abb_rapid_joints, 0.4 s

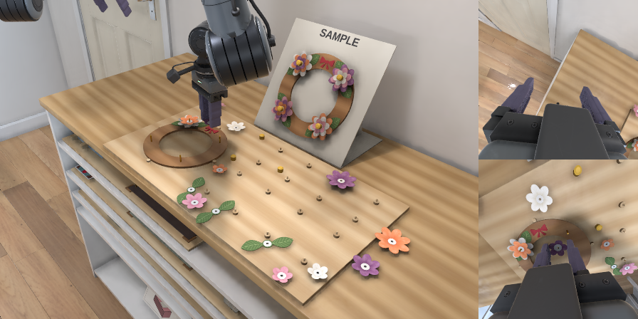R joints -7 23 -30 102 -69 -73 129, 256 -151 80, 0 0 -100, -47 -88 0, 35. L joints 5 2 29 99 -52 -75 24, 508 380 222, 45 0 -89, 0 -100 0, 94. Torso joints 787. Base. Camera -539 -684 612, 72 40 -57, 49 -87 0
T_ROB_R: MoveAbsJ [-7.0,22.8,-29.5,101.7,-68.9,-73.1,129.4], vmax, fine, tool0;
T_ROB_R: g_MoveTo 34.5;
T_ROB_L: MoveAbsJ [5.2,1.8,29.4,99.0,-52.5,-74.9,24.5], vmax, fine, tool0;
T_ROB_L: g_MoveTo 94.0;
Set_torso [786.8];
Set_base [0.0,0.0,0.0];

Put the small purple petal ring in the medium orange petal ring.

T_ROB_R: MoveAbsJ [-0.4,12.7,-35.0,92.5,-63.1,-78.8,134.2], vmax, fine, tool0;
T_ROB_R: g_MoveTo 31.8;
T_ROB_L: MoveAbsJ [5.3,1.7,29.5,99.1,-52.7,-75.1,24.5], vmax, fine, tool0;
